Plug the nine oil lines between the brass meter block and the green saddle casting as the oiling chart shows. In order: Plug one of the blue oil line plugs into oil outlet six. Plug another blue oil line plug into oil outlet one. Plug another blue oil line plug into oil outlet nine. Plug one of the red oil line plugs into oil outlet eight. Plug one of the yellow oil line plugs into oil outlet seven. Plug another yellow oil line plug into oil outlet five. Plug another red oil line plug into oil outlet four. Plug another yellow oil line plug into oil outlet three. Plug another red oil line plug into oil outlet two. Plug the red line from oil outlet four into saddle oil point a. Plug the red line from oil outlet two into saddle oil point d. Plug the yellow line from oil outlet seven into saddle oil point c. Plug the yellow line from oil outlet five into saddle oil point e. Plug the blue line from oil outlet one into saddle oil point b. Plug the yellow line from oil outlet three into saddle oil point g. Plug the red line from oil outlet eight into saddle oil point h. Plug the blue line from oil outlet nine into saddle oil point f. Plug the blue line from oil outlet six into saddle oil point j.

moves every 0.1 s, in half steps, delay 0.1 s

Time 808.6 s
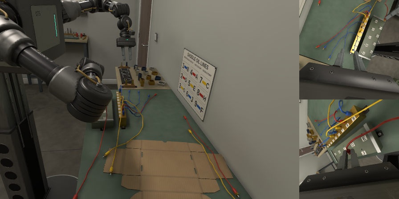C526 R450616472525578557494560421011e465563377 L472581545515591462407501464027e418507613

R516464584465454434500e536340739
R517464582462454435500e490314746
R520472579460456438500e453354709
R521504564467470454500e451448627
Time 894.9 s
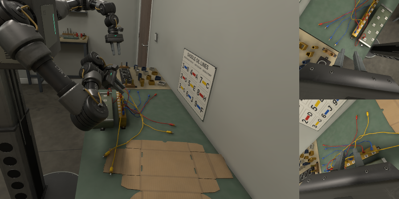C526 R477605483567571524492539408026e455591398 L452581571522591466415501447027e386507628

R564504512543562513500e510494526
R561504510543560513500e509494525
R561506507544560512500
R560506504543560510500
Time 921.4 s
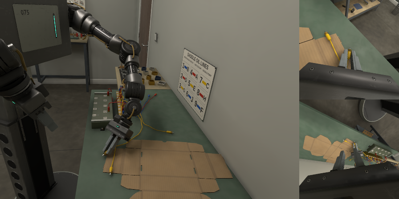C526 R440580360526591532421500561027e368504311 L466642408457570444421500561011e479558498

L557404547
L579414564
L590428573500502500500
L595432577497506495500
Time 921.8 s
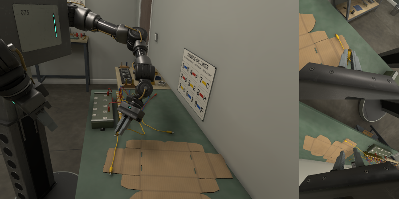C526 R439580360526591532421501561027e368504311 L480623419457571444421500561011e487543509

L589438572491514485500
L559454548479530466500
L527472527469544448500e507452533
L509484515467552438500
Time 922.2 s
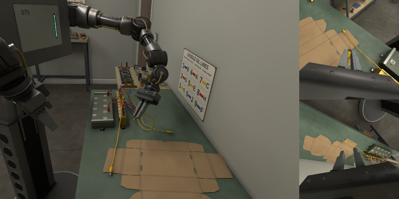C526 R440580361526591532421500561027e368504311 L496612431461572442434522572011e491531520

L504488508468552437500
L501490506470552438500
L502490507472552438500e503480522
L502490507478546444500e501484521
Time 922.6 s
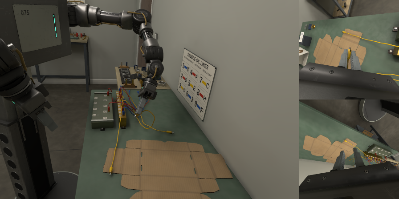C526 R440580360526591532421500561027e368504311 L496609433472574438486560579011e491523525

L501492506481538452500e499490517
L500494503487530462500e501500518
L500496503491522473500
L499498502495514483500
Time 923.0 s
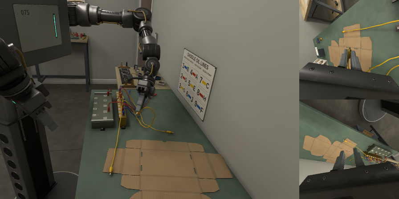C526 R440580361526591532421500561027e368504311 L497608434480574436528567569011e491521529

L500498500496508492500
L500500500
hold
hold
L500500500501500498500
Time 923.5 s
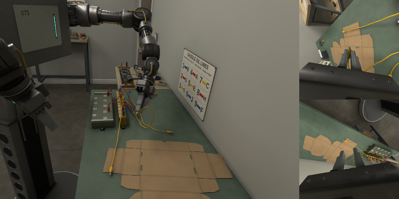C526 R440580360526591532421501561027e368504311 L497607434481574435535567565011e491521530

B500500503
B500500511
B500500524
R502500504 L502500504 B500500537
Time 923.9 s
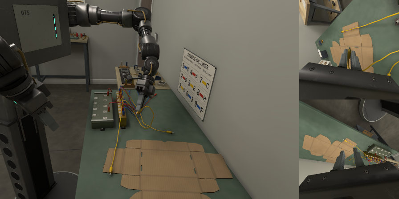C526 R441580361525591533420500560027e370504311 L497608436482574435535566566011e491521531

L502500507 B500500547
B500500557
R502498504 B500500564
L499498502 B500500570
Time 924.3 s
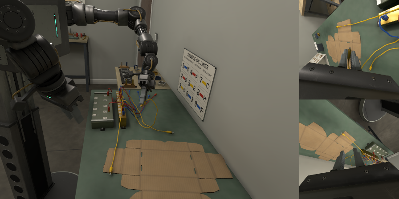C526 R455581374520591536413500549027e392504314 L501608455491574433525566570011e481521549

B500500572
R499500502 L499500502500498500500 B500500576
B500500575
B500500573
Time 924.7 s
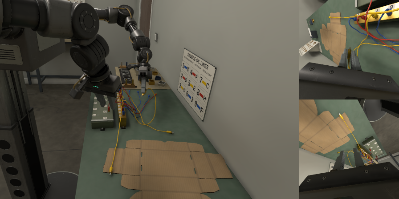C526 R474581397512591539404500528027e426504325 L500608487506574433509566574011e460521574

B500500569
B500500562
B500500554
L500498497 B500500543
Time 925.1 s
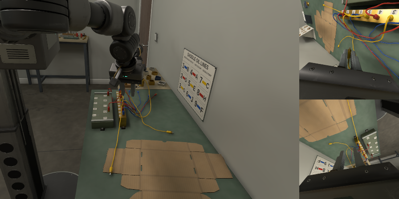C526 R487580424503591541400500507027e455504342 L494608517521574436493567574011e436521593

R499500494 B500500532
L501498496 B500500520
L501500496500502500500 B500500508
L501500496
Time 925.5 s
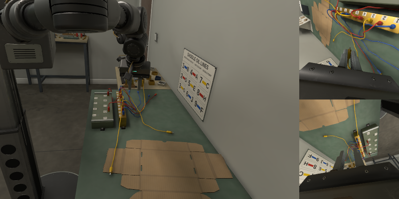C526 R491580437499591541400500497027e468504352 L488607530527574438485567573011e423521600

R500500497
hold
hold
hold
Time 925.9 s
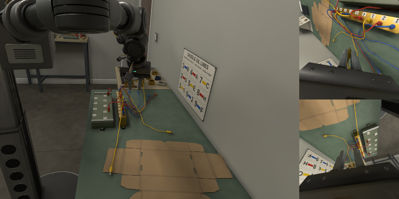C526 R491581437499591541400500497027e468504353 L488608530527574438485566573011e423521600

L469500491508514483500
L436502478516528467500e471502533
L408502468521538453500e460514542
Re500502500 L390504465526546447500e457524542
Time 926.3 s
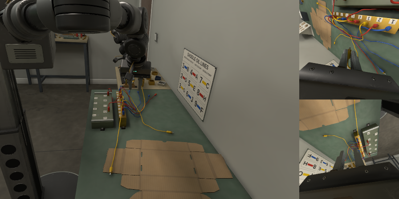C526 R492581437499591541400500497027e468504353 L482608528530574440501563578011e420521603

L386504464529548444500e463522534
L389502464530548445500e470530522
L388508461535548446500e470558519
L398514461535546449500
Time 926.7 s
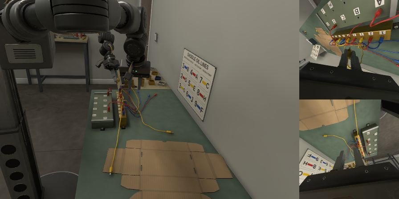C526 R491580437499591541400501497027e468504352 L457609520540573444551534579011e412526611

L430532463525534461500
L469550468513518480500
L493544479506508492500
L503528487
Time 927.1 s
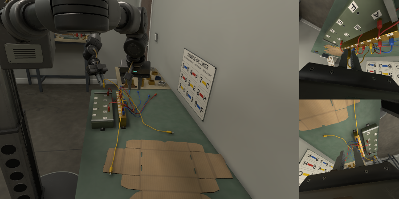C526 R491580437499591541400501497027e468504352 L442615512546571447574502567011e408543611

L505514494
L501508496
hold
hold
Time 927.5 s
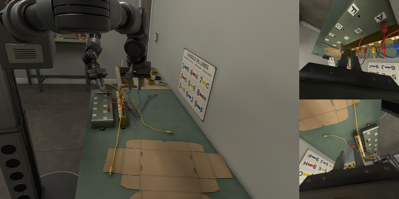C526 R491581437499591541400500497027e468504352 L443619510546571447575500566011e409548609

hold
hold
hold
hold
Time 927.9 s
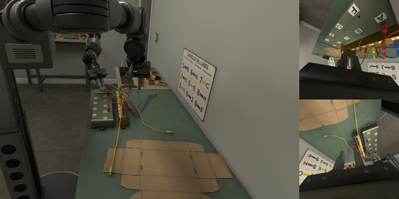C526 R491580437499591541400501497027e468504353 L442620510546571447575500566011e409548609

hold
hold
L511502489
L523504474
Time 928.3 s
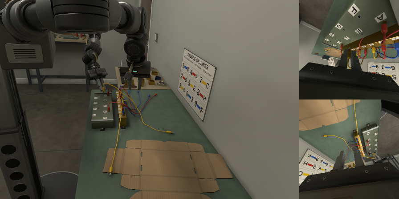C526 R491580437499591541400501497027e468504352 L443620510546571447575500566011e409548609

L531506463
L535510459e543504458
L527528465e531520461
L516542480e508536476
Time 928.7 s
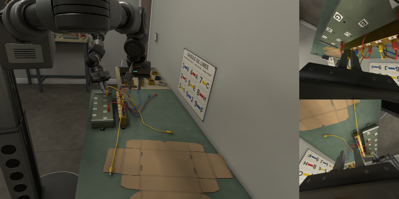C526 R491580437499591541400500497027e468504353 L450622502546571447575500566011e417549602

L505544494e494538488
L500536500e489532494
L499526502e490524497
L500516500e494514498
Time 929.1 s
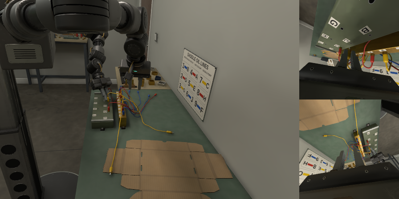C526 R491580437499591541400501497027e468504352 L451631500546571447575500566011e417556598

L500512500e496508499
L500510500e498506499
L500508500e498506499
L499506502e498506499
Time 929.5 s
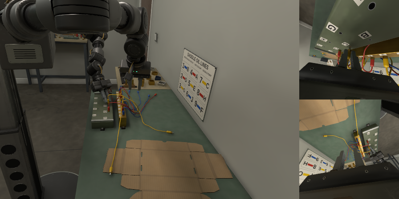C526 R491581437499591541400500497027e468504352 L451633500546571447575500566011e416558598

Le498502499
hold
hold
hold
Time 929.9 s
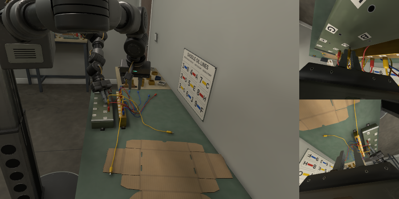C526 R491580437499591541400501497027e468504352 L451634500547571447575500566011e416559598

hold
L500504500
L500510500
L500512500
L500514500
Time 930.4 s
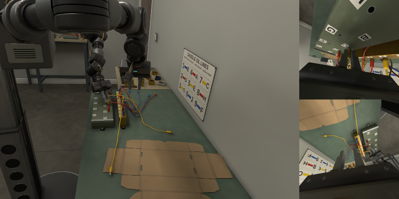C526 R491580437499591541400501497027e468504353 L451634500547571447575500566011e415560598

L500516500
L500520500502500501500
L500522500
L500526500
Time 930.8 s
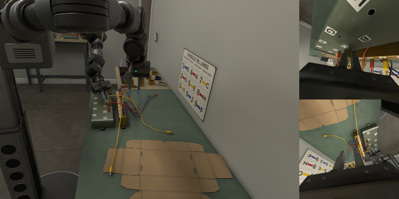C526 R491580437499591541400501497027e468504353 L451635500548569446575500566011e414561598

L503500500502500501500
L500500500
hold
L500500500500500500500
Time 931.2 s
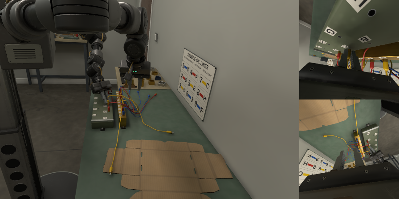C526 R491581436499591541400500497027e468504352 L451635500547570447575500566011e414561598

hold
hold
L500500500502500501500
hold
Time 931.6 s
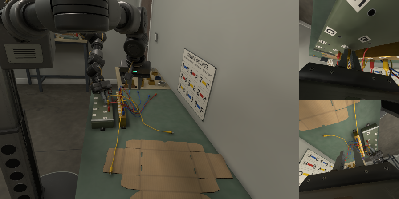C526 R491580437499591541400501497027e468504352 L451635500547570447575500566011e414561598

hold
hold
L500498500
hold
L497498498
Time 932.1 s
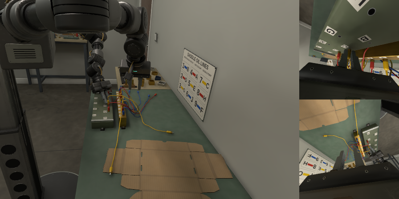C526 R491580437499591541400501497027e468504352 L451635500547571447575500566011e415560598

L495498496
L494498495
hold
hold
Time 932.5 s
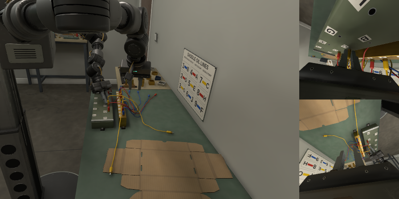C526 R491581437499591541400500497027e468504353 L451635500548571448574499567011e415561597

L495500496
L497502498
L498506499
L500510500
L500514500
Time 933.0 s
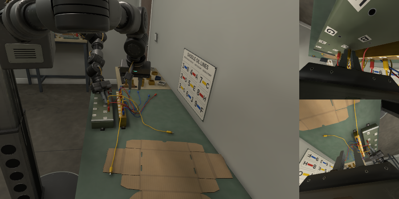C526 R491580437499591541400501497027e468504353 L451635500548570447575499567011e415561598

L500518500
L500522500
L500526500
L503502500502500501500
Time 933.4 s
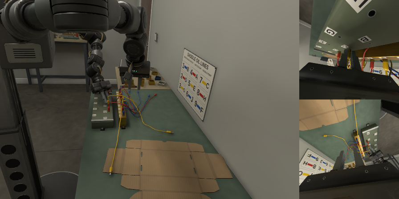C526 R491580437499591541400501497027e468504353 L451635500548569446575500567011e413562598

L500500500
hold
hold
L500502500500500500500
